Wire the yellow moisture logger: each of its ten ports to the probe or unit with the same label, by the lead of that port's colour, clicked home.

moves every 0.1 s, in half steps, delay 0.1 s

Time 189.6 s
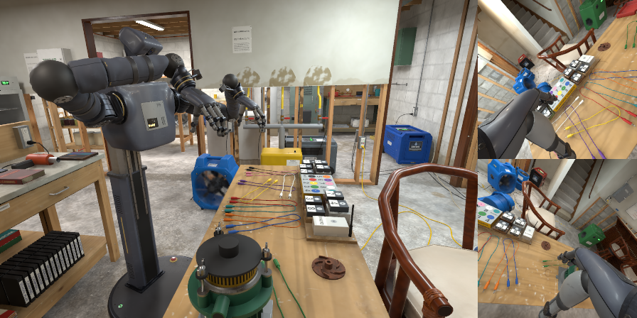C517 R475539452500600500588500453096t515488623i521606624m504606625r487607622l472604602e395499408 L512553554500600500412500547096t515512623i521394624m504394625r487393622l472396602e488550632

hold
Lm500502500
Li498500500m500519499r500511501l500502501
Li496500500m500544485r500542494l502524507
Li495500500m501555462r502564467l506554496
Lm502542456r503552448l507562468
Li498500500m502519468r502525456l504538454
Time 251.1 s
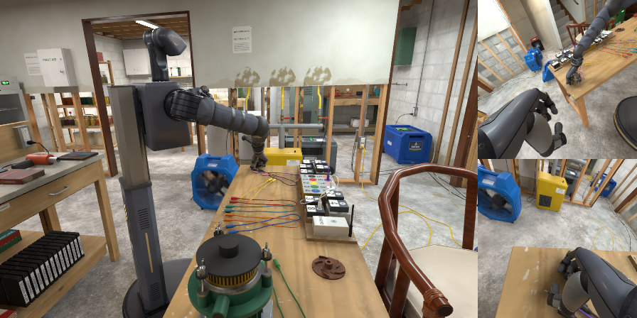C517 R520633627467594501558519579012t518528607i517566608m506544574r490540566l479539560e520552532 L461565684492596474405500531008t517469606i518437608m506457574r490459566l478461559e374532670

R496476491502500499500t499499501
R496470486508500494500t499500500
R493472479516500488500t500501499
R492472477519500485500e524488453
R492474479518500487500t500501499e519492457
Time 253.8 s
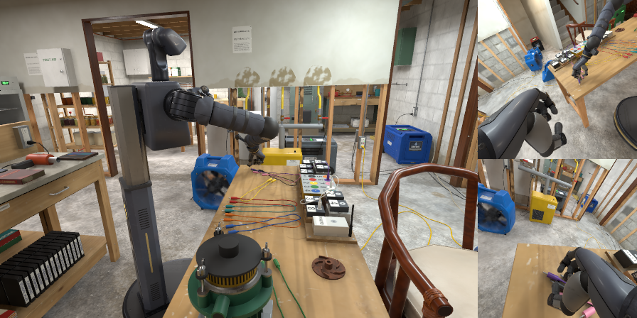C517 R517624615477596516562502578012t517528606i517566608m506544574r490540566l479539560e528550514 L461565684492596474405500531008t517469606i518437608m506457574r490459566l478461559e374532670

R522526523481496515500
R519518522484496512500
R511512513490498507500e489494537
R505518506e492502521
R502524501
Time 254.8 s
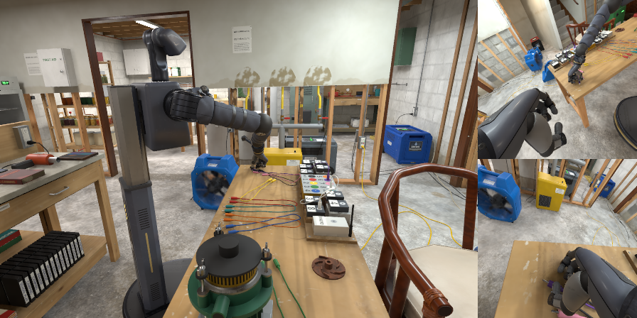C517 R520632623467595502558519579010t517529605i517566608m506544574r490540566l479539560e523549530 L461565684492596474405500531008t517469606i518437608m506457574r490459566l478461559e374532670

R498508514
R504508514
R507508512
Rt500498502
R499500498
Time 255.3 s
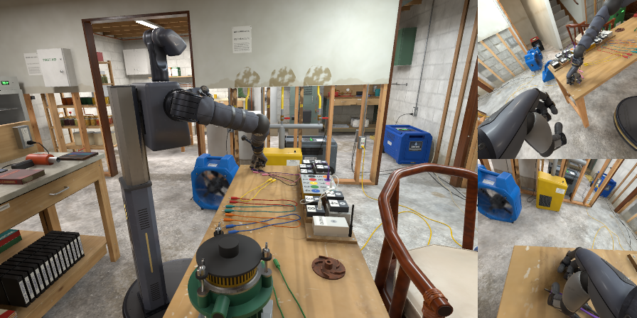C517 R520633627467594501558519579012t517528607i517566608m506544574r490540566l479539560e521550533 L461565684492596474405500531008t517469606i518437608m506457574r490459566l478461559e374532670

R496488493t500499501
R496476491502500499500
R496470486508500494500t500501499
R493472481516500488500
R492472477519500485500e524486453
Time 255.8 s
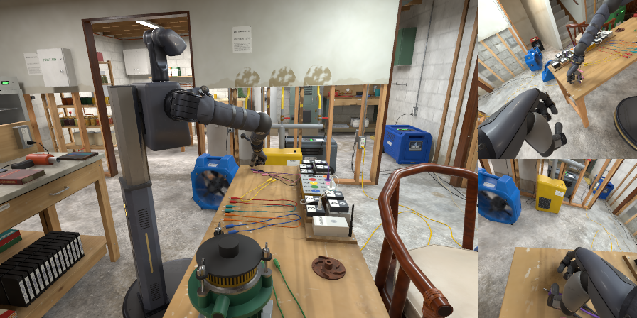C517 R519629625469595504559516579013t517527608i517566608m506544574r490540566l479539560e524547529 L461565684492596474405500531008t517469606i518437608m506457574r490459566l478461559e374532670

R492474477518500487500e519494456
R494484486512500493500
hold
hold
hold
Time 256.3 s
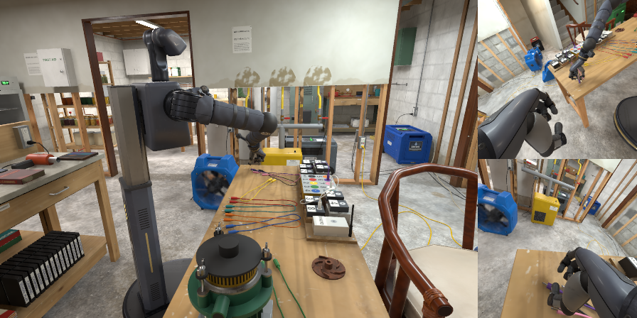C517 R518624621478596516560500580012t517528607i517566608m506544574r490540566l479539560e528546520 L461565684492596474405500531008t517469606i518437608m506457574r490459566l478461559e374532670

hold
hold
R498512501
R493526502
R491532504
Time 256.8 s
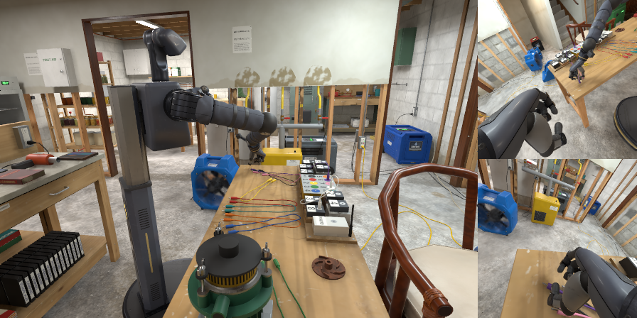C517 R518625621478596516560500580012t517528607i517566608m506544574r490540566l479539560e527547521 L461565684492596474405500531008t517469606i518437608m506457574r490459566l478461559e374532670

R491530502
R494524500
R498522499
R501516502
R501510502
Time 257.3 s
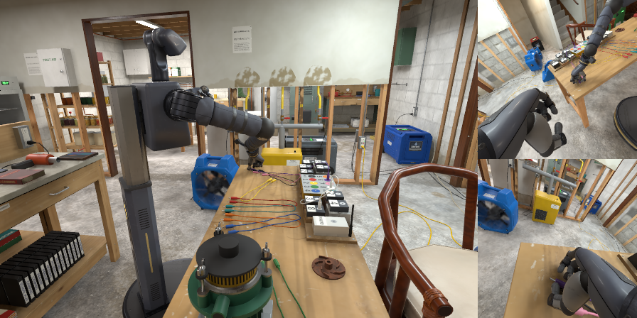C517 R516633622478596516559500580012t517528607i517566608m506544574r490540566l479539560e525552522 L461565684492596474405500531008t517469606i518437608m506457574r490459566l478461559e374532670

R505504506
R510502507
R514500508500504500500
R515500506500508500500
R515500500500510500500
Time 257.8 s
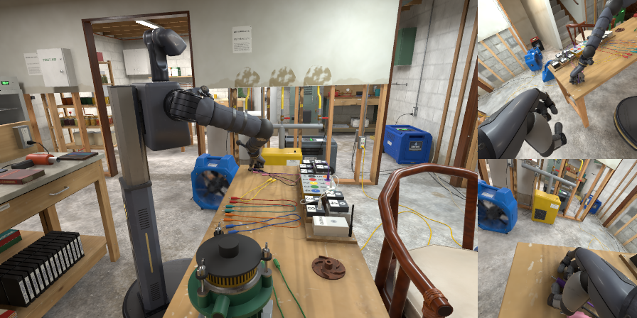C517 R518634623478596516560500580012t517528607i517566608m506544574r490540566l479539560e524553524 L461565684492596474405500531008t517469606i518437608m506457574r490459566l478461559e374532670

R514500496502510501500
R512502493500510500500
R510502493500506500500e501500496
R506502495e502496499
hold
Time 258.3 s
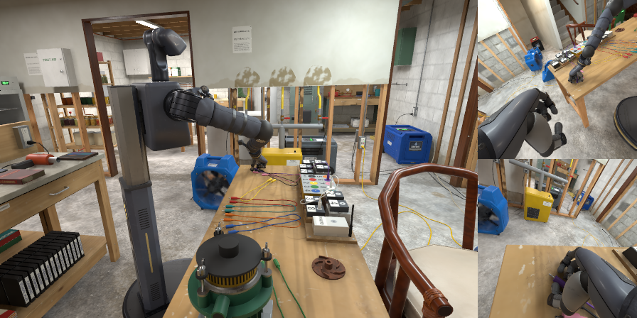C517 R522634623479596519567500574012t518528607i517566608m506544574r490540566l479539560e524554523 L461565684492596474405500531008t517469606i518437608m506457574r490459566l478461559e374532670

hold
Rt499500500
R501502498500504500500
R504500495500518500500i500500499
R507498492500530500500
R507498492500522500500
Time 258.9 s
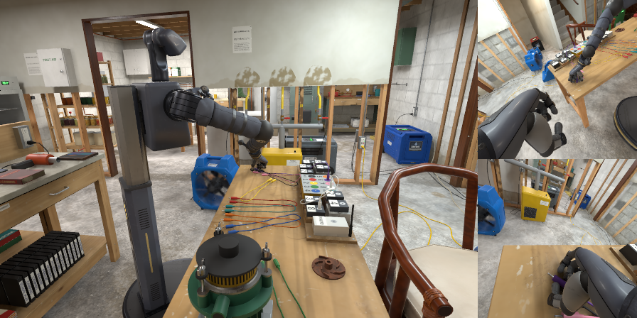C517 R522634622480596520571500570011t517529606i517566608m506544574r490540566l479539560e524555522 L461565684492596474405500531008t517469606i518437608m506457574r490459566l478461559e374532670

R506500493
R504502495i500500501
R499502498
hold
Rt501500500
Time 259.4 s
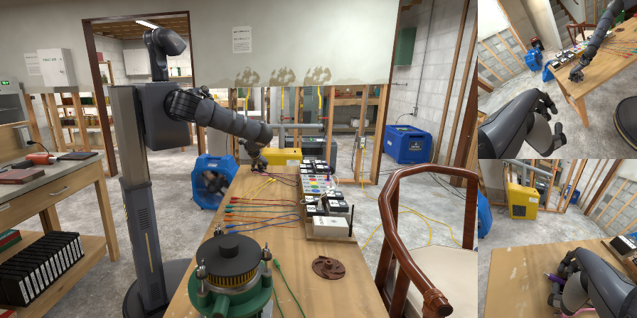C517 R523634621482596521578500563011t517529606i517566608m506544574r490540566l479539560e523557520 L461565684492596474405500531008t517469606i518437608m506457574r490459566l478461559e374532670

hold
hold
Rt500505500i500495500
hold
Ri501495500
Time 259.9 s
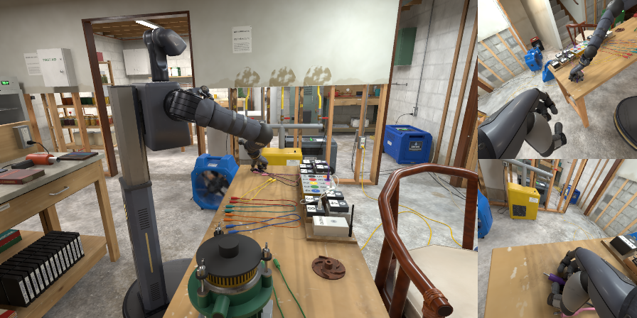C517 R523634621482596521578500563010t518529606i518565608m506544574r490540566l479539560e523557520 L461565684492596474405500531008t517469606i518437608m506457574r490459566l478461559e374532670

Ri501495500
Ri501495500
Rt500501500i500495500
Rt500500499i500498499
Rt501506497i501493496m500500498r500500498l500500498
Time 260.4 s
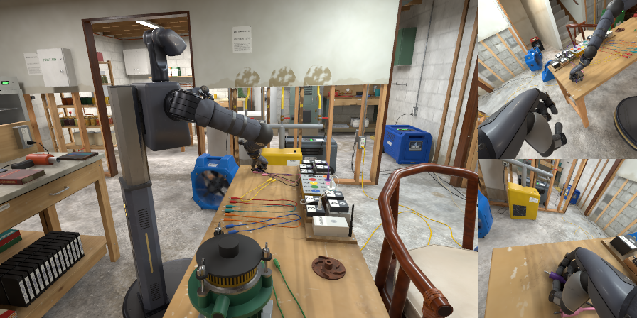C517 R523634621482596521578500563003t518533607i519558608m506544574r490540566l479539560e523557520 L461565684492596474405500531008t517469606i518437608m506457574r490459566l478461559e374532670

Rt501512493i502489492m500500497r500500497l501500497
Rt502514492i503487492m500500497
Rt501510495i502490495m500500497r500500497l501501497
Rt501506498i501494498m500500497r500500497
Rm500500497l501500498
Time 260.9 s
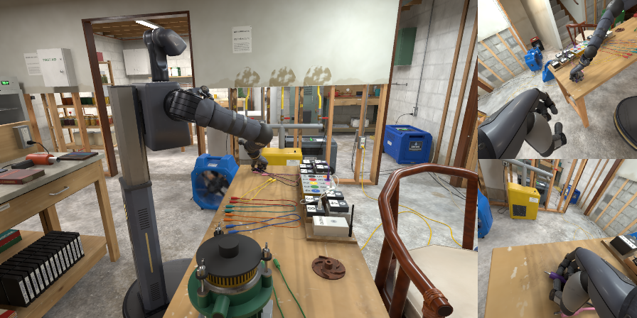C517 R523634621482596521578500563000t518535605i519556607m506544571r490540563l479539557e523557520 L461565684492596474405500531008t517469606i518437608m506457574r490459566l478461559e374532670

Rm500500497r500500497l500500498
Rm500500497l500500498
R501498498
R500492500m500500497r500501497l500501498
R504478499499500498500
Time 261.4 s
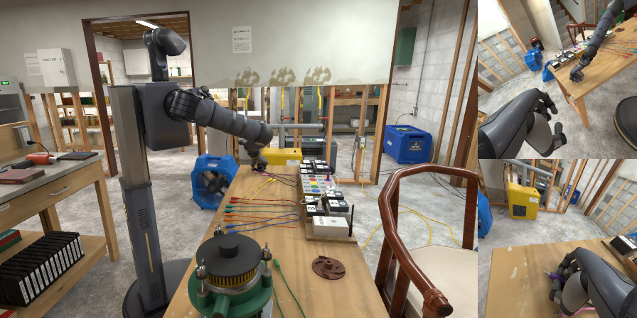C517 R523634620482596521578500563000t518535606i519556608m506544566r490540559l479540553e523557520 L461565684492596474405500531008t517469606i518437608m506457574r490459566l478461559e374532670

R514456496493498494500e515460504
R530436490485496487500m500501498r500501499l500501499
R551420483475492478500t501508496i502492496
R565414477465490471500t501509495i502491495
R576412474460490466500t501511494i502489494r499501499
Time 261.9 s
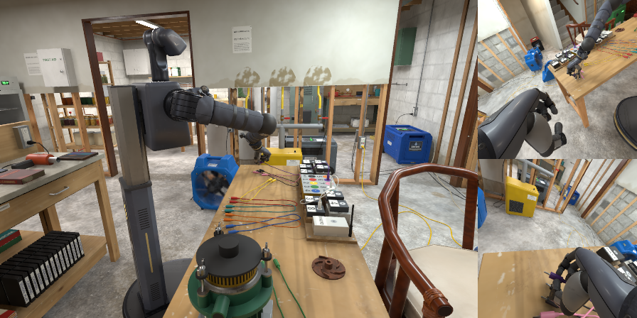C517 R530621618492599510576499566001t518535606i519556608m506545563r490542557l478541551e527545521 L461565684492596474405500531008t517469606i518437608m506457574r490459566l478461559e374532670

R581412473459488463500t501512494i501488493e503416526
R579414471459488461500t501514493i502487492e498420520
R581420471462488458500t502514492e494434519 Le500500500
R581430471464488458500t503511494i499490494r500501499e493446517
R581448471464488458500t503506497i500495497l500500499e491462516
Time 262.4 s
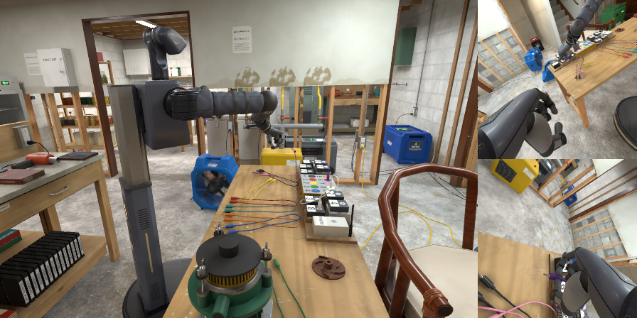C517 R554597609529592475568499574000t516535606i520555607m506545563r490542556l478542551e528523527 L461565684492596474405500531008t517469606i518437608m506457574r490459566l478461559e374531670

R583468472465488455500t502506497e494492515
R582492469465488455500t501508496i499493496e497522510
R582502469467488455500t501509495i500491495e500542500 Le498498499
R582514469470488454500t502511494i502490494e501562496
R580526469473488455500t502512493i502489493e499568496
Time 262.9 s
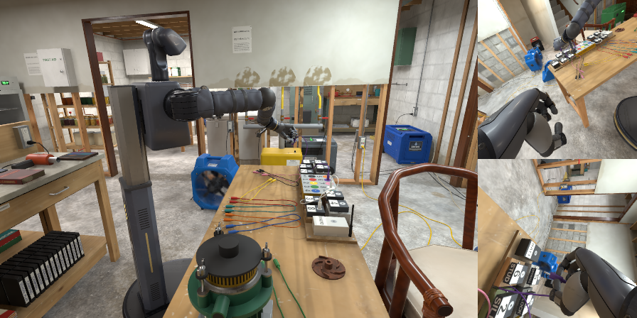C517 R578588600566560454558499581001t518535606i519556608m506545563r490543555l478542550e527524530 L461565684492596474405500531008t517469606i518437608m506457574r490459566l478461559e374532670

R568536472478490460500t502514493i502487492e495574496
R550546479484492470500t502514492i498487492e489572495
R531546488489494480500e485556500
R514530496t504514492
R502516499499498498500t503511495i502490495
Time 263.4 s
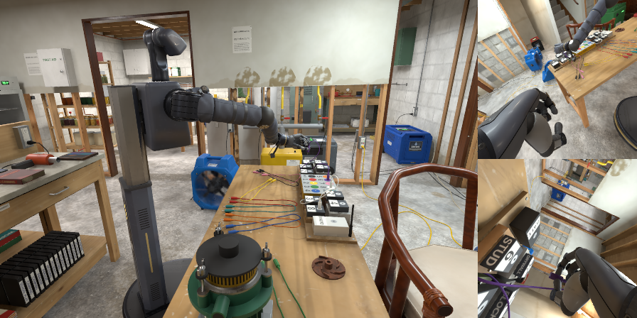C517 R596596594584526452551497586000t517535605i519556607m506545563r490543555l478542550e525542529 L461565684492596474405500531008t517469606i518437608m506457574r490459566l478461559e374532670

Rt502506497i501495497
hold
Rt501506497i499494496
R500500500
hold
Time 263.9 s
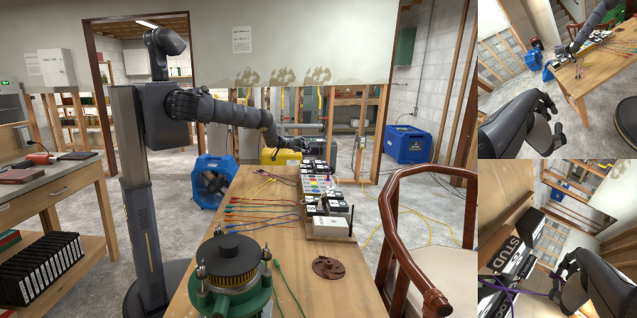C517 R596598594584525452550497587001t519535606i519556608m506545563r490543555l478542550e524544530 L461565684492596474405500531008t517469606i518437608m506457574r490459566l478461559e374532670

hold
R498510499
R498524499498500501500
R500544500495498503500
R501556498495498503500
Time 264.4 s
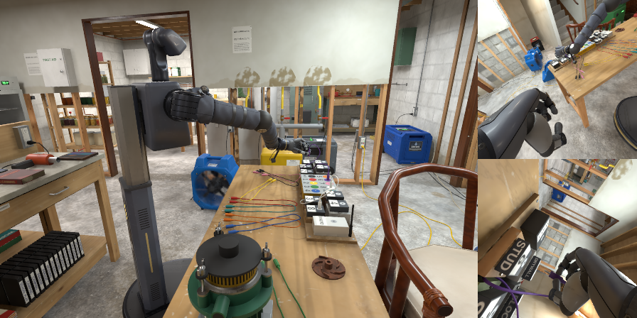C517 R596602594584525452550499587001t519535606i519556608m506545563r490543555l478542550e524545530 L461565684492596474405500531008t517469606i518437608m506457574r490459566l478461559e374532670

R499550498495498503500
R498532499497498503500
R500516500
R498510499
R500508500
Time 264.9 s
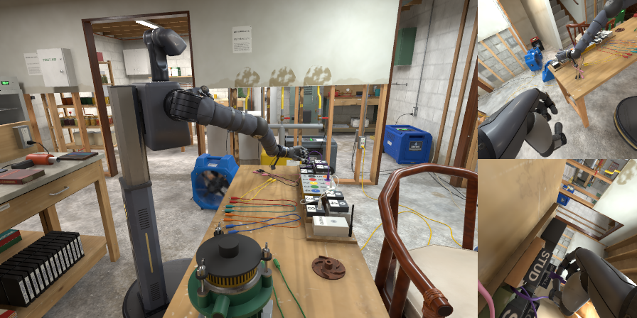C517 R596612594584525452549502587001t519535606i519556608m506545563r490543555l478542550e519553533 L461565684492596474405500531008t517469606i518437608m506457574r490459566l478461559e374532670

R500512500
Rt501507497i502492496
Rt501509496i502491495
R501504498t502510495i502489494
Rt502512494i502488493
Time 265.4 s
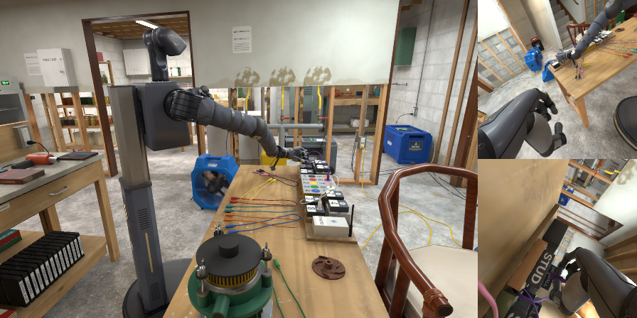C517 R596613594584525452549502587000t518535605i520556608m506545563r490543555l478542550e519554534 L461565684492596474405500531008t517469606i518437608m506457574r490459566l478461559e374532670

Rt502515492i502484490r500500501l501500501
R499508498t503523485i504478483m500500501
R501512498t504525483i506477482
R499518498t504526482i506476481
R497520497r500500499
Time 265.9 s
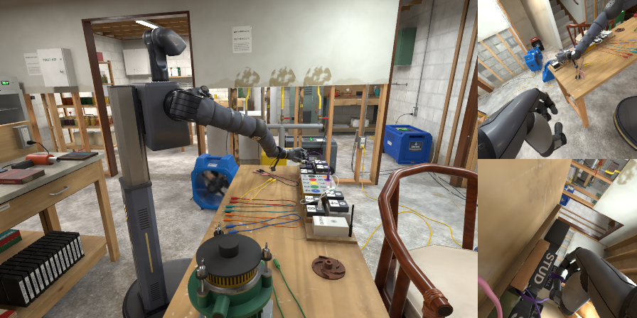C517 R596614593584525452549502587000t518536605i519556608m506545563r490543556l478542551e518554534 L461565684492596474405500531008t517469606i518437608m506457574r490459566l478461559e374532670

R494524498t504525483m500500499
R494528498
R494530498
R494526498
hold
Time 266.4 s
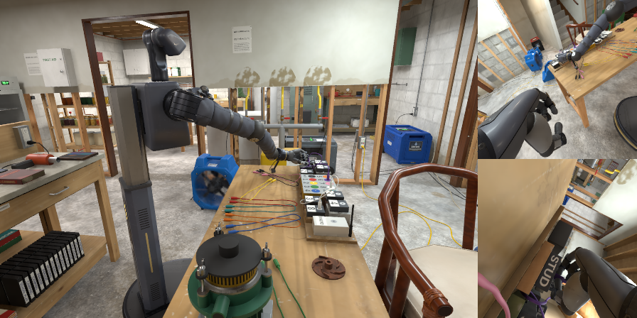C517 R596616593584524452549501587000t516537605i518557608m506545563r490543556l478542551e516557535 L460565684492596474405500531008t517469606i518437608m506457574r490459566l478461559e374532670

R494524498
R498514499
R500504500
R500502500
hold
